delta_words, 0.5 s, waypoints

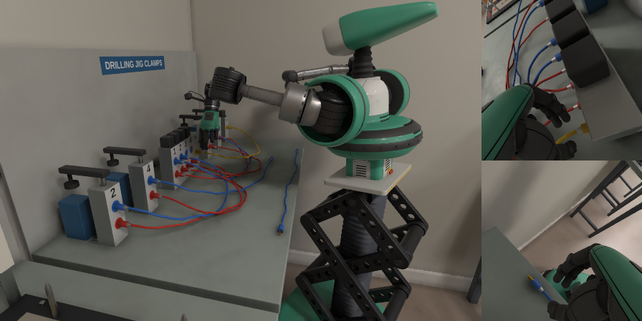R 267 303 1330, -26 96 6, 97 26 1, 25, tips 15 27 124, 23 66 125, 6 67 125, -10 40 66, -21 39 59. L -146 344 1107, -6 98 20, 8 -20 98, 25, tips 15 -27 125, 23 -67 126, 6 -67 125, -10 -41 66, -21 -39 60. Base. Camera 1310, 0 35 94, 100 0 0

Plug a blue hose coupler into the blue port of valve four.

R right 3 away 3 cw 2 open 1t500500500i500500500m500500500r500500500l499500500 L right 79 up 17 near 17 cw 2 open 1t500500500i500500500m500500500l500500500 B500500500
